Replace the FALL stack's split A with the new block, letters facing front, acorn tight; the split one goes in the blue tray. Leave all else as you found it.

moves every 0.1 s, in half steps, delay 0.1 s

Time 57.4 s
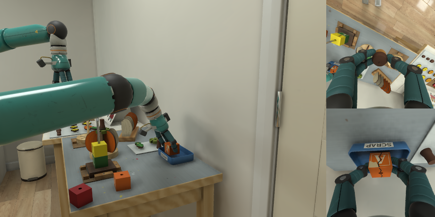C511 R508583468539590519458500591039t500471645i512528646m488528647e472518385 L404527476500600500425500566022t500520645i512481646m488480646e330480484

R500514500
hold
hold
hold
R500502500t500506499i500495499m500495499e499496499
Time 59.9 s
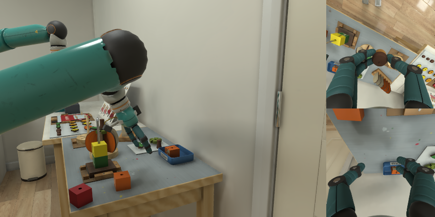C511 R481568434539590519457499590072t500455645i512544647m488544647e482499355 L404527476500600500425500566022t500520645i512481646m488480646e330480484

R440506422
R442506425
R449506433497500503500
R465512453e499494484
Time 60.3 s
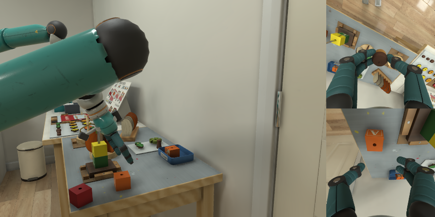C511 R469569417539590519457499590072t500455645i512544647m488544647e484496346 L404527476500600500425500566022t500520645i512481646m488480646e330480484

R481518477
R492514491
hold
hold
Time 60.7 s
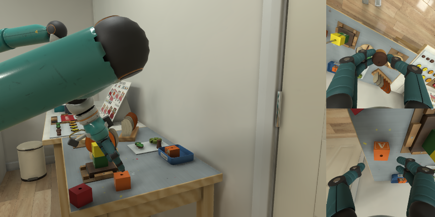C511 R465571412538591518457500590072t500455645i512544647m488544647e484496344 L404527476500600500425500566022t500520645i512481646m488480646e330480484

hold
hold
R504520504500506500500t500505500i500495500m500495500
R508540509500512500500
R509554510500514500500t500505500i500495500m500495500
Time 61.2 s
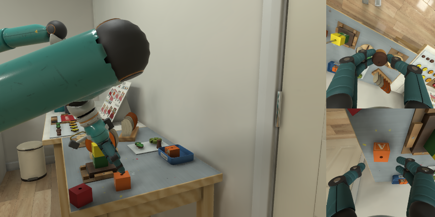C511 R466576413539591516461500592066t500458645i512541647m488541647e484498347 L404527476500600500425500566022t500520645i512481646m488480646e330480484

R509558510500512500500t500505500i500495500m500495500
R505550506t500505500i500495500m500495500
R501536501501502499500t500505500i500495500m500495500
R500520500t500505500i500495500m500495500
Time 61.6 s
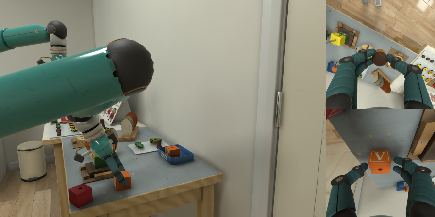C511 R467586414540591514467500594055t500463645i512536647m488536647e485504352 L404527476500600500425500566022t500520645i512481646m488480646e330480484

Rt500505500i500495500m500495500
Rt500505500i500495500m500495500
Rt500505500i500495500m500495500
Rt500505500i500495500m500494500
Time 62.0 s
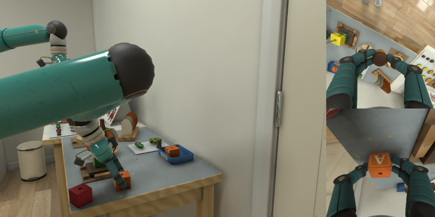C511 R467587414540590514467500594046t500468646i512531647m488531647e486505352 L404527476500600500425500566022t500520645i512481646m488480646e330480484

Rt500505500i500495500m500494500
Rt500501500i500499500m500499500
Rt500506499i500496499m500496499
Rt500510497i500493498m500493498
Rt500513496i500491497m500490497
R500496500i500491498
R499478499t500513497i500490498m500490498e494484497
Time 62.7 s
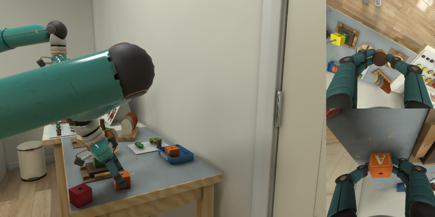C511 R467587414540591514467500594039t500472645i512528646m488528647e486505352 L404527476500600500425500566022t500520645i512481646m488480646e330480484

R499456499e492468488
R499430501
R498412504
R497402506
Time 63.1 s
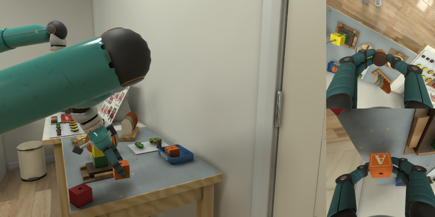C511 R467576414540590514466500594039t500472645i512528647m488528647e484499349 L404527476500600500425500566022t500520645i512481646m488480646e330480484

R493402507499498501500
R491402511499496501500e481454488
R488402514500496500500e479456492
R487402515500496500500e478458496
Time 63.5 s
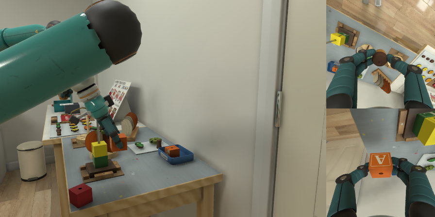C511 R465554416539591515465500594039t500472645i512528647m488528647e481490345 L404526476500600500425500566022t500520645i512481646m488480646e330480484

R485406516500496500500
R476410527500496500500
R464426541499494499500
R451450559499494499500
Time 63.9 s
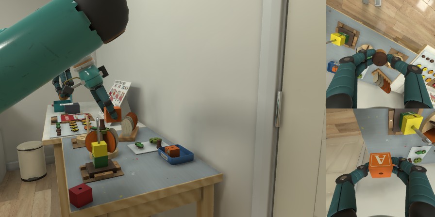C511 R461535421539591516462500592039t500472645i512528647m488528647e476482346 L404527476500600500425499566022t500520645i512481646m488480646e330480484

R442472570500494500500e459476573
R440488571500494500500e456482573
R443496565501494499500e459490568
R460506548e471500551
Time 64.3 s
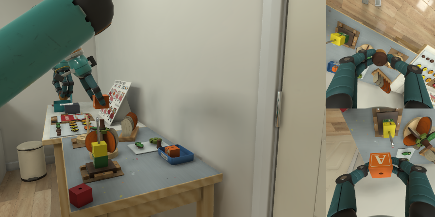C511 R447529437538591517457501590039t500472645i512528647m488528647e465476365 L404527476499600500425499566022t500520645i512481646m488480646e330480484

R476508530e483502529
R490506512
R497502503501498501500
hold
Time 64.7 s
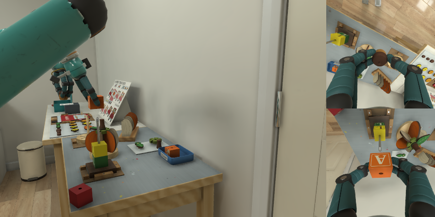C511 R444530441538591518457500590039t500472645i512528647m488528647e463477369 L404527476500600500425500566022t500520645i512481646m488480646e330480484

hold
hold
R500518500501498499500
R501534499502498496500
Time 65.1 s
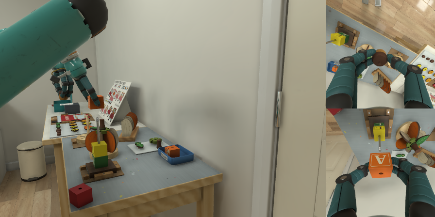C511 R444531441538591519456500590039t500472645i512528647m488528647e463477368 L404527476500600500425500566022t500520645i512481646m488480646e330480484

R501536499
R500528500501498499500
R500524500
R501518499
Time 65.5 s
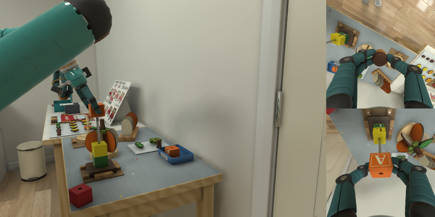C511 R444538441539590520454500589039t500472645i512528647m488528647e465479369 L404527476500600500425500566022t500520645i512481646m488480646e330480484

R500510500
hold
hold
hold
R500518500
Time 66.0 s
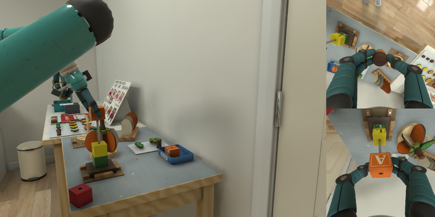C511 R444540441539590520454500589039t500472645i512528647m488528647e466480370 L404527476500600500425500566022t500520645i512481646m488480646e330480484

R500540500e504510507
R500556500e505516512
R500562500e506520513
R500564500
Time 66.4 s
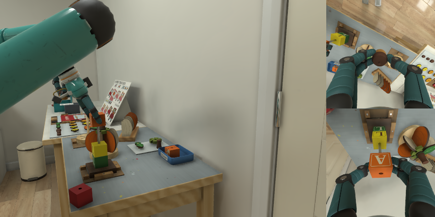C511 R444547441539590520454500589039t500472646i512528647m488528647e466482371 L404527476500600500425500566022t500520645i512481646m488480646e330480484

R500558500
R500544500
R500530500
R500514500
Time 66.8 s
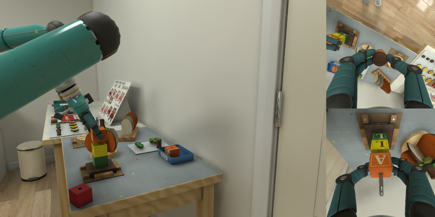C511 R444560441539590520455500589039t500472646i512528647m488528647e468488374 L404527476500600500425500566022t500520645i512481646m488480646e330480484

hold
hold
R500502500t500509497i500492498m500492498
R500504500t500503499i500497499m500497499
Rt500499500i500501500m500501500
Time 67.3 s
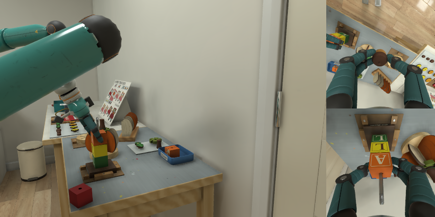C511 R444561441539590520454500589039t500472645i512528647m488528647e468489375 L404527476500600500425500566022t500520645i512481646m488480646e330480484

Rt500498500i500502500m500502500 Lt500485495m500513496
R500502500t500497500i500504500m500504500
R500498500t500496500i500504500m500504500
R500478500t500489500i500512500m500511500
R500454500t500486500i500513500m500513500
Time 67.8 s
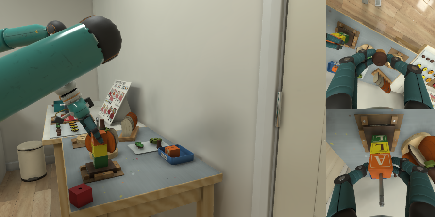C511 R444561441539590520454500589047t500468645i512532646m488531647e468489375 L404527476500600500425500566022t500520645i512481646m488480646e330480484

R500432500t500489500
R500418500e487462480
R500414500e484460479
R499418496500506500500
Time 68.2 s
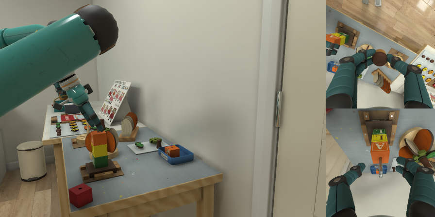C511 R444548441539590521454499589071t500455646i512544647m488543647e467483371 L404527476500600500425500566022t500520645i512481646m488480646e330480484

R499438482500532500500
R500460465499562501500
R501482456499578501500e470476511
R502496452500586500500e474480510
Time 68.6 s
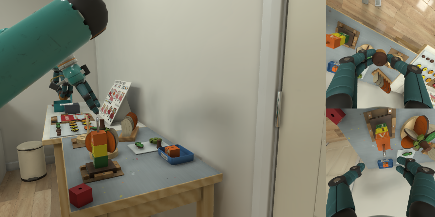C511 R444534437542590511477500597073t500455646i512544646m488544647e462477370 L404527476500600500425500566022t500520645i512481646m488480646e330480484

R502500449501588501500e481486506
R502502449501588501500e490492501
R505506449500588503500e497496497
R506508451500588503500
